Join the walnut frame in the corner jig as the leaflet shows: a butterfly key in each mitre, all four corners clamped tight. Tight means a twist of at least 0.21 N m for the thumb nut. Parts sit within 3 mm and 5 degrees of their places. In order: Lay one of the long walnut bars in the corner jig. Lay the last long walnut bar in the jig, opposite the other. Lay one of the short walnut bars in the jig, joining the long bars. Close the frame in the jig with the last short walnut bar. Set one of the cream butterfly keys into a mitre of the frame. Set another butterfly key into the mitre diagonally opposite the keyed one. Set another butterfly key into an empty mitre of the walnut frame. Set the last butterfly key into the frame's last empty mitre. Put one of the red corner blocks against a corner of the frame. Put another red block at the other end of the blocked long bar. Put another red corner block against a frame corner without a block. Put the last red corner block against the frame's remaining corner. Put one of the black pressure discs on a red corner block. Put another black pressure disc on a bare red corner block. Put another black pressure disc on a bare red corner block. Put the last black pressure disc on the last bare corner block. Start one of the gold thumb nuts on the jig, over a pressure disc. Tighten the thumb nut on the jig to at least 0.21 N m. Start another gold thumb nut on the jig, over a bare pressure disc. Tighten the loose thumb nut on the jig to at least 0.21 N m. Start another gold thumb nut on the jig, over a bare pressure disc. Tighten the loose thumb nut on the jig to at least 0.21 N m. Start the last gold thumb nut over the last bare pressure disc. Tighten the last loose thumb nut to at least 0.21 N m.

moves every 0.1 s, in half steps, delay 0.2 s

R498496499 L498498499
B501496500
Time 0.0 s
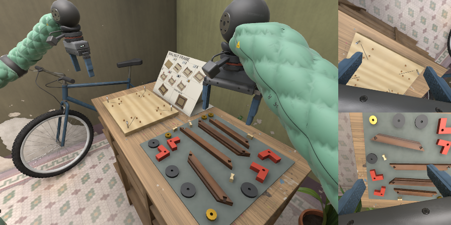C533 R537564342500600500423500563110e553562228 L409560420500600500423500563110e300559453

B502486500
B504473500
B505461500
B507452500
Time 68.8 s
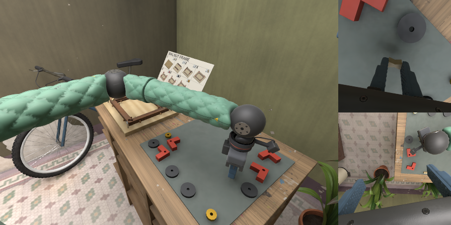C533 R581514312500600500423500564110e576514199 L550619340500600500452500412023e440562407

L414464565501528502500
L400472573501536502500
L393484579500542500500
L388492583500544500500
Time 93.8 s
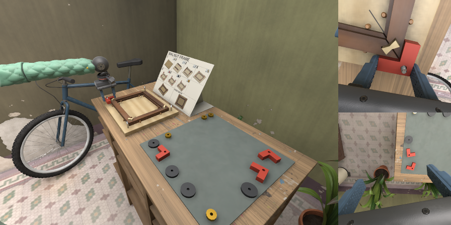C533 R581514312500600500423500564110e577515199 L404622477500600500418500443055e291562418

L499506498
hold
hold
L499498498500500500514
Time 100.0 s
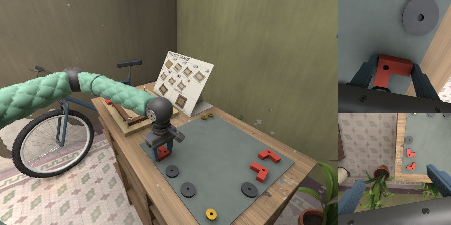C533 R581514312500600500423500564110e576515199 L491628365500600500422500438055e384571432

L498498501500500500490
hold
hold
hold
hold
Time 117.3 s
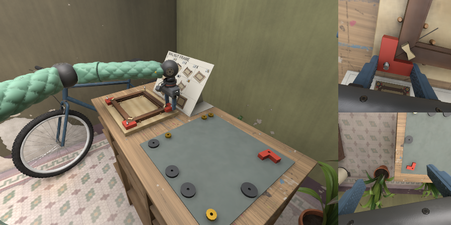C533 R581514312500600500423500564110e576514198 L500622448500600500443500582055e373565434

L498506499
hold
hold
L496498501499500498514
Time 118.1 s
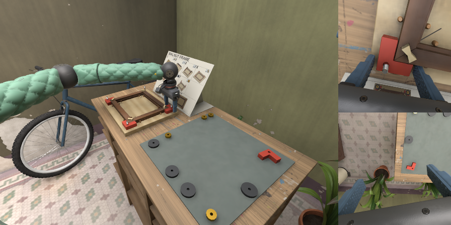C533 R581514312500600500423500564110e576514198 L500624449500600500443500582066e373566434

hold
L498494499
L498478499
L498462499
L503450495
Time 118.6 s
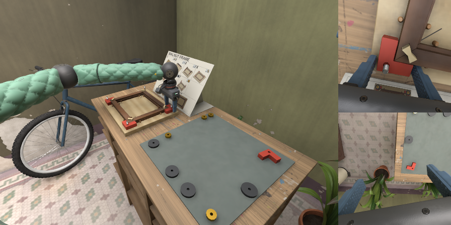C533 R581514312500600500423500564110e576514198 L500623448500600500443500582064e373566434

L513448486500500500506
L539458462500494500500e554480493
L565472441500484500500e582490488
L583486425500470500500e595498482
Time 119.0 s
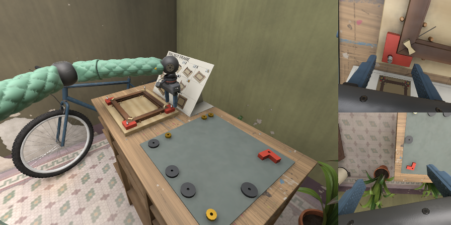C533 R581514312500600500423500564110e576514198 L502614446500600500443500582064e377561434

L593494414500458500500e610504476
L594498412500452500500
L595496414500452500500
L597498409499452498500
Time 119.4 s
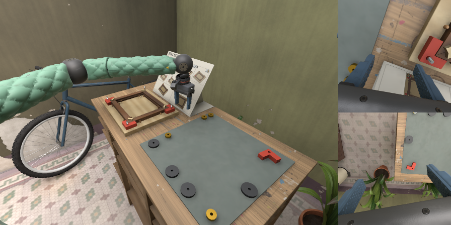C533 R581514312500600500423500564110e576514198 L521611430500600500425500566070e396560430

L595498409499452498500
L596496411499452498500
L598496411500452500500
L596496413500452500500
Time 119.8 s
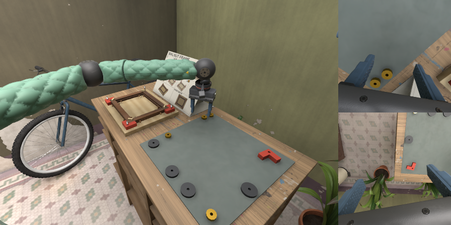C533 R581514312500600500423500564110e576514199 L541612411500600500406500535070e417561421

L596496411501452498500
L596496411501450498500
L594498412502452499500
L597500409500452500500
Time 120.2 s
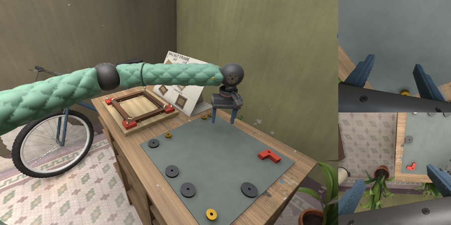C533 R581514312500600500423500564110e576514199 L562611392500600500400500501070e439560408

L595502414499454498500
L589506417501464498500
L576510429501476498500
L549516451
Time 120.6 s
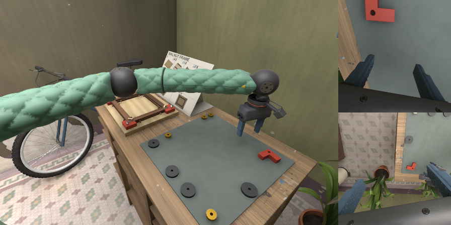C533 R581514312500600500423500564110e576514199 L583612374499600500406499467070e459560389

L526520472
L508512492
L499502498
hold
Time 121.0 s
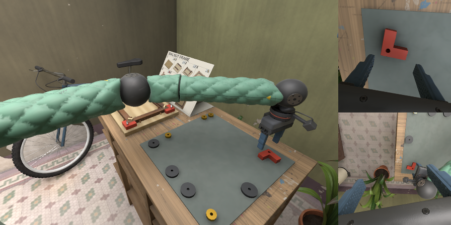C533 R581514312500600500423500564110e576514199 L593617364500600500408500460070e466562380

hold
hold
hold
L498510499
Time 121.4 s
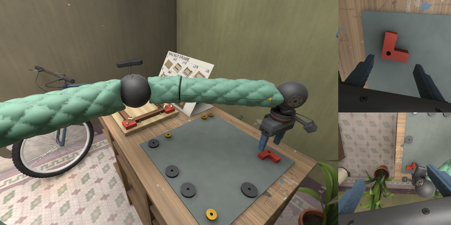C533 R581514312500600500423500564110e576514199 L593617364500600500408500460070e466562380

L496526499
L496542499
L496544501
L498536499
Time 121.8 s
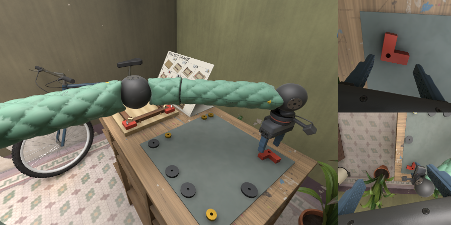C533 R581514312500600500423500564110e576514199 L593621364500600500408500460070e466564380

L498522499
L496508499
hold
L496496499
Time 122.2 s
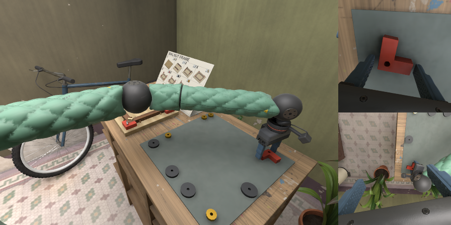C533 R581514312500600500423500564110e576514199 L593628364500600500408500460070e466568379

L498496499500498500460
L498496499500498500460
L498498499500500500460
L496498499500500500460
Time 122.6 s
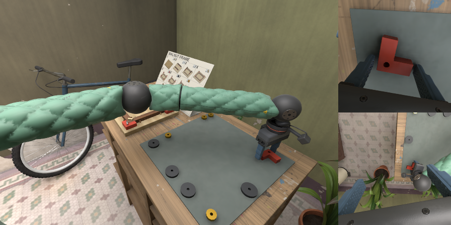C533 R581514312500600500423500564110e576514199 L593628364500600500408500460065e466568379

L496498499500500500490
L496498499500500500490
L496498499500500500490
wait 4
L496478501
L493460504
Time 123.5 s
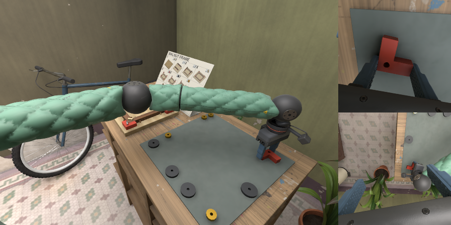C533 R581514312500600500423500564110e576514199 L593628364500600500408500460055e466568379

L482442511
L469436523
L453438540
L438448552
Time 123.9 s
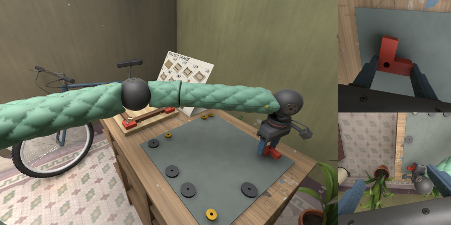C533 R581514312500600500423500564110e576514199 L591620366500600500408500460055e463562384

L422462569498498501500
L408474579498496501500
L400486588500496500500
L398492590500496500500
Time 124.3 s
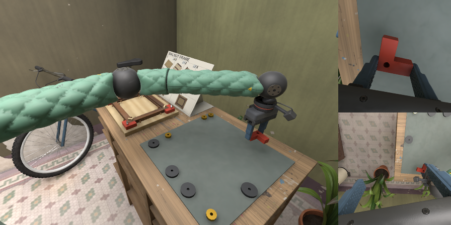C533 R581514312500600500423500564110e576514199 L578611378500600500409500459055e448559400

L396496591501496502500
L396496591499496502500
L398496590498496501500e416518550
L396498595500496500500
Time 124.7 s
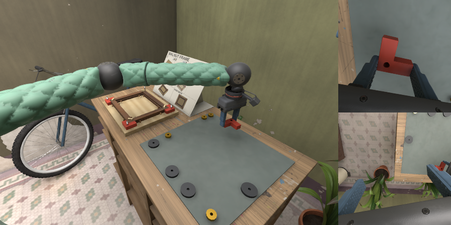C533 R581514312500600500423500564110e576514199 L557610397500600501410501456055e428559416

L397498595500496500500
L401496594500496500500
L402498595501496502500
L402498597501494502500
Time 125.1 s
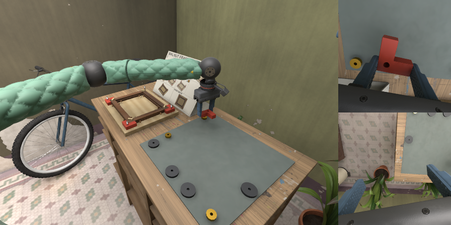C533 R581514312500600500423500564110e576514199 L536610418501600500411501454055e406560426

L402498597
L401496600500496500500
L401496602500496500500
L405496601500494500500
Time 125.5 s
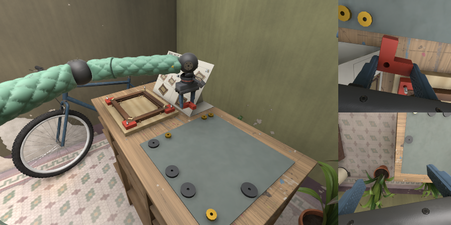C533 R581514312500600500423500564110e576514198 L516610438500600500413500451055e386561432

L405498601
L405498601500496500500
L407496598500496500500
L405496601500496500500
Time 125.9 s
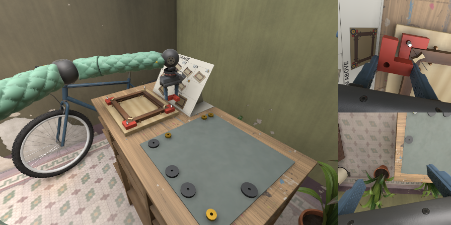C533 R581514312500600500423500564110e576514198 L496610460500600500414500448055e370561435

L405496601500496500500
L405498601500496500500
L405498601502496499500e469494500
L407498598502496499500e477498500
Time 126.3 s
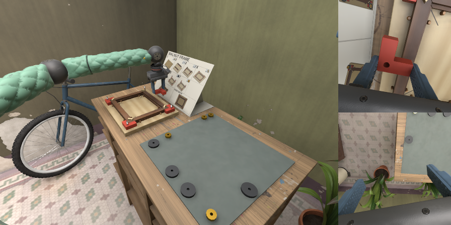C533 R581514312500600500423500564110e576514198 L477610482500600499416500446055e357561435

L411498593e485500500
L421504582501498502500e498508499
L442506560e506508500
L464508537
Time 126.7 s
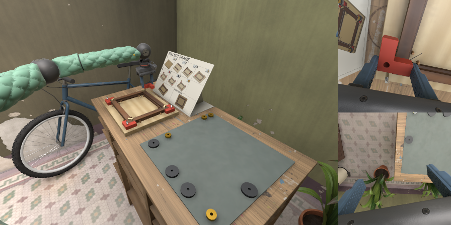C533 R581514312500600500423500564110e576514198 L458610503500600500417500444055e349560435

L484504517
L497494503
hold
hold
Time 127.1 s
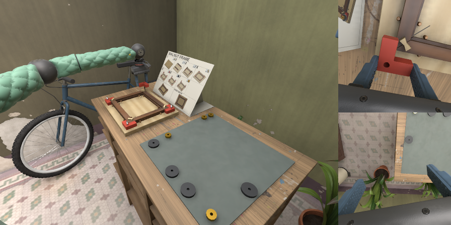C533 R581513312500600500423500564110e576515199 L452612510500600500417500443055e348560435

hold
hold
L501498498
hold
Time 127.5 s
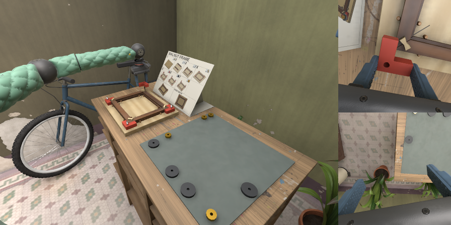C533 R581514312500600500423500564110e576515199 L452612510500600500418500443055e348560435

hold
L499496496
hold
hold
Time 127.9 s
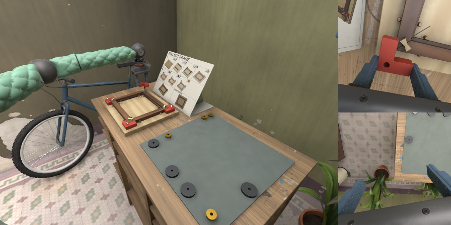C533 R581514312500600500423500564110e576515199 L452612510500600500418500443055e349560435

L498498499
L498502499
L498504499
L498506499
L498508499
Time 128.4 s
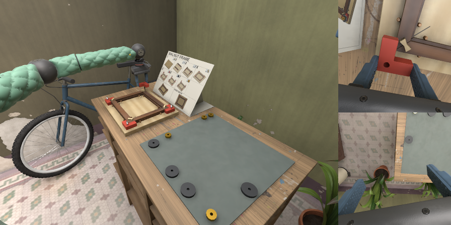C533 R581514312500600500423500564110e576515199 L452613509500600500418500443055e348561435

L498508499
L499508498
L499508498
L499508498
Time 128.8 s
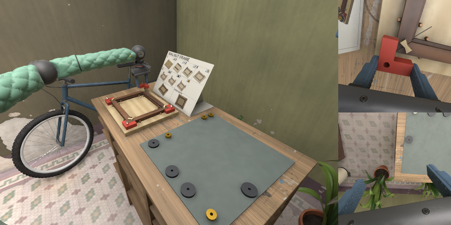C533 R581514312500600500423500564110e576515199 L452615510500600500418500443055e348562435

L498508499
L498508499
L498508499
L499508498
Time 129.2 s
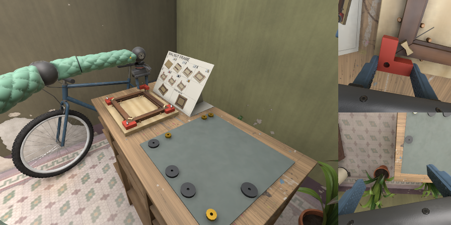C533 R581514312500600500423500564110e576515199 L452617510500600500418500443055e348563435

L499508498
L498508499
L498508499
L498508499
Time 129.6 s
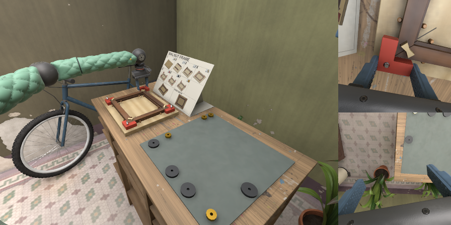C533 R581514312500600500423500564110e576515199 L452620510500600500418500443055e349564435

L499508498
L499508498
L499508498
L498506499
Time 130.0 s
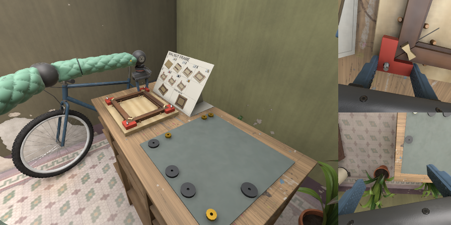C533 R581514312500600500423500564110e576515199 L452622510500600500418500443055e349565435

hold
hold
L499496498
hold
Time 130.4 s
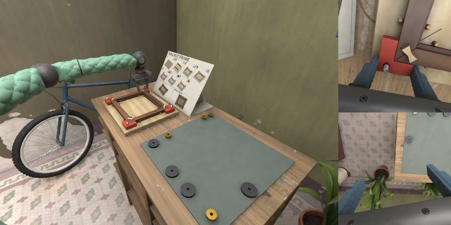C533 R581514312500600500423500564110e576515199 L452623510500600500418500443055e349565435

hold
hold
L498498499500500500514
L498498499500500500509
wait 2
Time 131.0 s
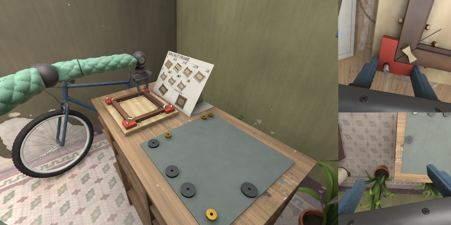C533 R581514312500600500423500564110e576515199 L452623510500600500418500443056e349565435

L498490499
L498472499
L499456496
L503446487
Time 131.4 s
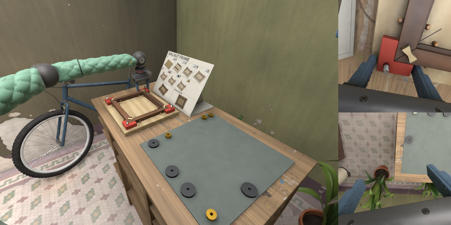C533 R581514312500600500423500564110e576515199 L452623510500600500418500443064e349565435

L507452465
L514462432
L520478401
L525490381
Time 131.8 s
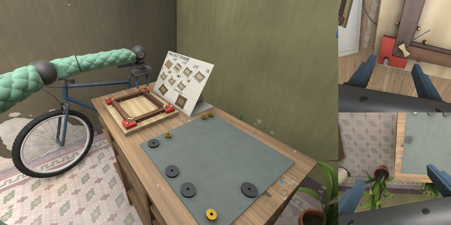C533 R581514312500600500423500564110e576515199 L453613505500600500418500443064e346561435

L528496370499500498500
L528500368
L531500363e504502501
L530498367e515504502
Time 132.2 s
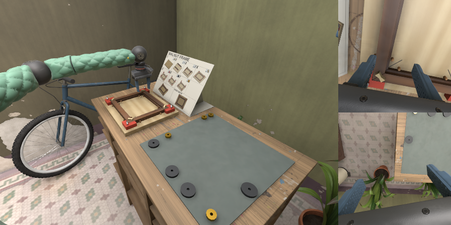C533 R581514312500600500423500564110e576515199 L459611480500600501418501443064e339562434

L530496367e519504503
Re501498512 L531498363
L528498368
L531498363498502501500
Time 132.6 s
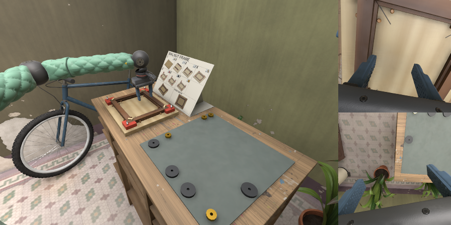C533 R581514312500600500423500564110e576515199 L465611452500600501418501443064e340561434

L528502368
L530498369
L529498365
L528502368
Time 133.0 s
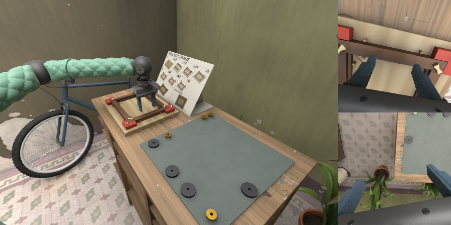C533 R581514312500600500423500564110e576515199 L472611423500600501417500444064e347562435

L528506374
L525512381
L519518403
L511526433
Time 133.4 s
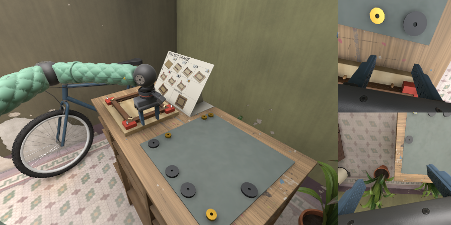C533 R581514312500600500423500564110e576515199 L478612396500600501417500444064e360564435

L505524465
hold
hold
L498498501
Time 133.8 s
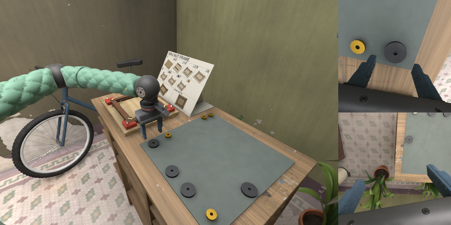C533 R581514312500600500423500564110e576514199 L480618384500600500417500444064e365567435

L498498499
hold
hold
L496498501
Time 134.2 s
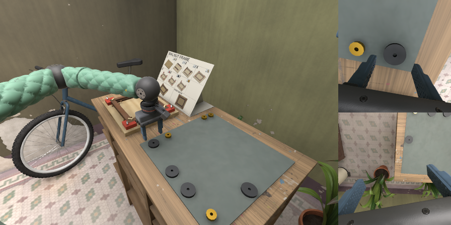C533 R581514312500600500423500564110e576514199 L480618384500600500417500444064e365567435

L494496502
hold
hold
hold
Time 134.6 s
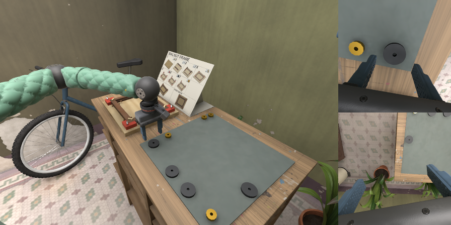C533 R581514312500600500423500564110e576514199 L480617384500600500417500444064e365567435

L498512499
L499528498
L498544499e506520498
L498546499
L496538501
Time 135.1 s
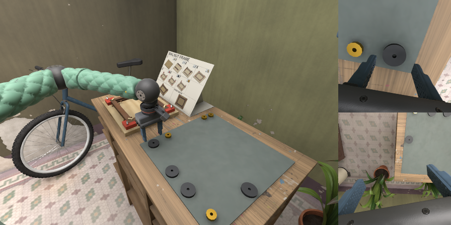C533 R581514312500600500423500564110e576515199 L480622384500600500417500444064e365569435

L498522499
L498510499
hold
hold
